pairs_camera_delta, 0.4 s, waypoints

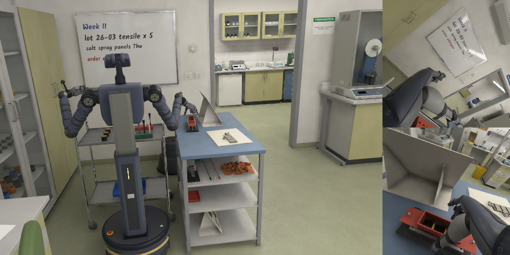R 0 -124 2591, 2 78 62, 100 -5 3, 72, tips 16 -12 123, 15 105 124, 6 44 75, -10 40 66, -22 39 59. L -879 -335 2386, 86 -27 44, 50 21 -84, 96, tips 15 12 123, 21 -106 124, 4 -106 125, -13 -107 122, -28 -104 102. Base. Camera 1661, -4 -95 -31

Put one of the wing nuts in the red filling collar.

R: position x=+12 y=+5 z=-16 rotation rx=-1.3 ry=-5.1 rz=-2.0 grip=-17 thumb thumb_x=-1 thumb_y=+12 thumb_z=+2 index index_x=-1 index_y=-18 index_z=+2 middle middle_x=+0 middle_y=+0 middle_z=-1 ring ring_x=+0 ring_y=+0 ring_z=+0 little little_x=+1 little_y=+0 little_z=+0 | L: position x=+0 y=+0 z=+0 | base forward=+0 left=+0 turn_left=+0.0
